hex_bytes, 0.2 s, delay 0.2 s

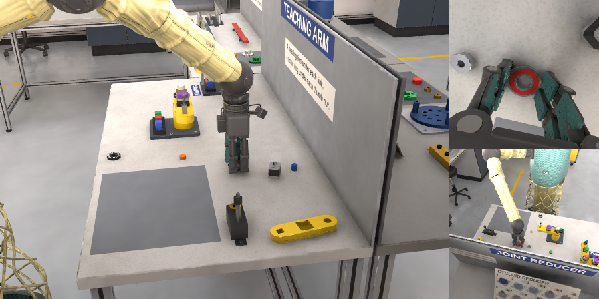R 17 634 1137, 0 100 0, 15 0 -99, 46. Base. Camera 652, -1 47 88, 100 2 0

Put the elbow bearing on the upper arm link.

7F57FC7957F580F7FFA81800800800
